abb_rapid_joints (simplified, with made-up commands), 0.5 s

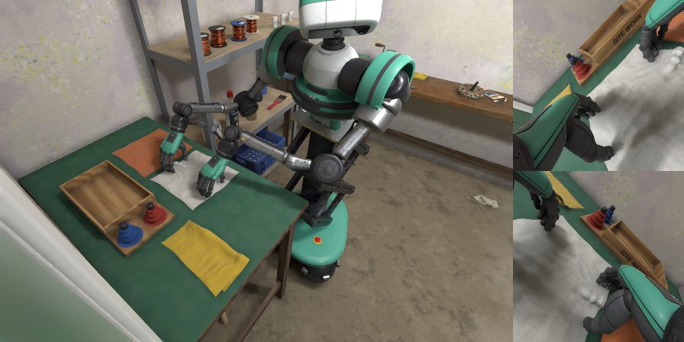R joints 20 28 2 99 40 -76 -17, 541 -312 796, -1 -1 -100, 94 35 -1, 68, tips 15 5 124, 21 88 125, 4 88 125, -13 89 122, -27 90 109. L joints 51 -1 -64 85 4 -87 63, 508 -116 797, 1 1 -100, -100 1 -1, 68, tips 15 -5 124, 21 -88 126, 4 -89 126, -12 -89 122, -28 -91 109. Torso joints 226. Base. Camera 824 493 1488, -48 -55 -68, -74 67 -1
T_ROB_R: MoveAbsJ [20.2,28.3,2.3,99.5,39.6,-76.2,-17.1], v10, fine, tool0;
T_ROB_R: g_MoveTo 67.9;
T_ROB_R: Set_thumb [15.2,5.1,124.1];
T_ROB_R: Set_index [21.1,87.8,125.3];
T_ROB_R: Set_middle [4.0,88.1,125.3];
T_ROB_R: Set_ring [-12.7,88.6,121.8];
T_ROB_R: Set_little [-27.3,90.4,108.8];
T_ROB_L: MoveAbsJ [51.0,-0.8,-63.9,84.5,4.3,-87.4,63.0], v10, fine, tool0;
T_ROB_L: g_MoveTo 68.4;
T_ROB_L: Set_thumb [14.9,-5.0,124.5];
T_ROB_L: Set_index [20.9,-88.1,125.7];
T_ROB_L: Set_middle [3.9,-88.7,125.6];
T_ROB_L: Set_ring [-12.5,-88.7,122.0];
T_ROB_L: Set_little [-27.8,-90.7,108.7];
Set_torso [225.7];
Set_base [0.0,0.0,0.0];

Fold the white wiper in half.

T_ROB_R: MoveAbsJ [19.8,28.1,2.2,98.7,39.5,-75.0,-17.7], v10, fine, tool0;
T_ROB_R: Set_thumb [15.3,5.2,124.1];
T_ROB_R: Set_index [21.1,88.1,125.3];
T_ROB_R: Set_middle [4.0,88.0,125.3];
T_ROB_R: Set_ring [-12.7,88.8,121.8];
T_ROB_R: Set_little [-27.2,90.6,109.0];
T_ROB_L: MoveAbsJ [50.7,-0.9,-64.1,83.5,4.0,-86.4,63.1], v20, fine, tool0;
T_ROB_L: g_MoveTo 68.5;
T_ROB_L: Set_index [20.9,-88.3,125.7];
T_ROB_L: Set_middle [3.9,-88.9,125.7];
T_ROB_L: Set_ring [-12.4,-88.9,122.0];
T_ROB_L: Set_little [-27.7,-90.8,108.6];
Set_base [-0.1,0.0,0.0];
